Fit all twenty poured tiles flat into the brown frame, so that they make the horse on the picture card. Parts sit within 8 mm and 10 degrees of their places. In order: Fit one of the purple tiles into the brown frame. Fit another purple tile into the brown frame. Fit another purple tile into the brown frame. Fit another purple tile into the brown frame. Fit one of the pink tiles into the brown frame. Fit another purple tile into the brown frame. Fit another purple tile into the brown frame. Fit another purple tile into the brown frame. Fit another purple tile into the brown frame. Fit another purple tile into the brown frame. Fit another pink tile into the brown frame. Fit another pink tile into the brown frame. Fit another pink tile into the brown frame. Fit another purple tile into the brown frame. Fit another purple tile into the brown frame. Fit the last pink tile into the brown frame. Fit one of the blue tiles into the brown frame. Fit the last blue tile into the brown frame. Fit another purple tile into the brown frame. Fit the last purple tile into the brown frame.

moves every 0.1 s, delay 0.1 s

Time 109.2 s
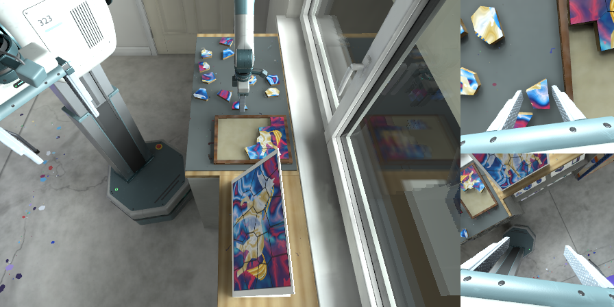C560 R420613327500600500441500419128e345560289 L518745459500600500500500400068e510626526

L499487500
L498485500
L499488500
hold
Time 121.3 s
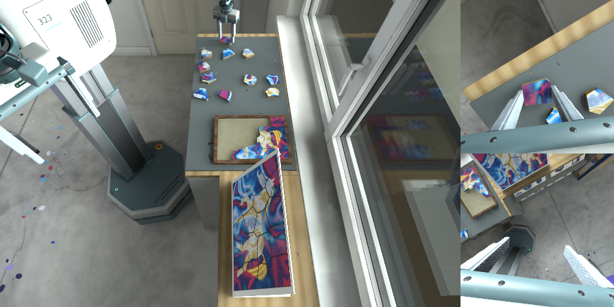C560 R420613327500600500441500419128e345560289 L500741572500600500592500460064e454602582

L520482430500539500500
L523488421500543500500
L524492418500545500500
L524493417500546500500
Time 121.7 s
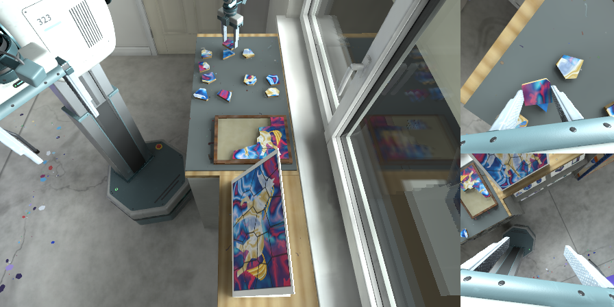C560 R420613327500600500441500419128e345560289 L507736550500600500567500426064e462604578

L523493417500546500500
L523494416499546499500
L524494416499546499500
L524496416499546499500
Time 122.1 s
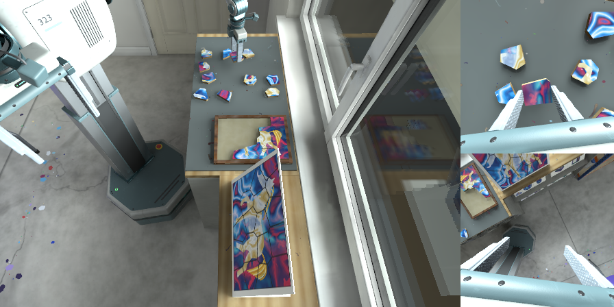C560 R420613327500600500441500419128e345560289 L514734527500600501528501404064e472608572

L524497416500546500500
L524499416500546500500e552523451
L524500416500546500500
L524500416500546499500
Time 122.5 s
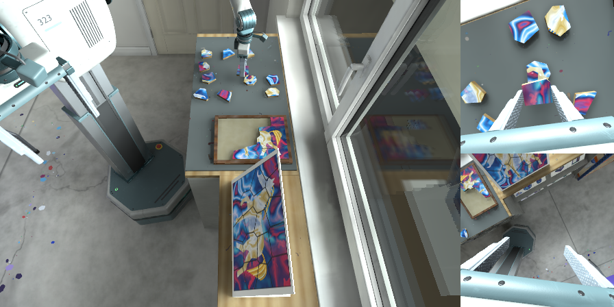C560 R420613327500600500441500419128e345560289 L522734497500600500471500404064e492618556

L524501416500546499500
L524502417500546499500
L523503417499547499500
L523503416499547500500e537514425
